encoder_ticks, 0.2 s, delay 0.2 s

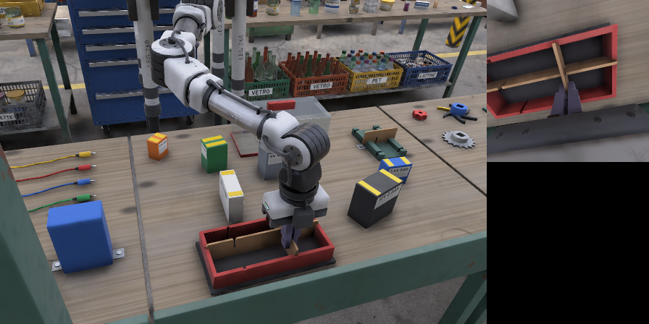R joints 28 87 -93 60 89 -85 -149, 898 23 849, 0 0 -100, -2 100 0, 3. Torso joints 641. Base. Camera 1349 -242 1413, -76 27 -59, 30 95 4
2367,3037,988,2728,3061,1077,350,3,641,0,0,2048

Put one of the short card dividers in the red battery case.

2365,3044,963,2726,3080,1095,350,0,637,0,0,2048
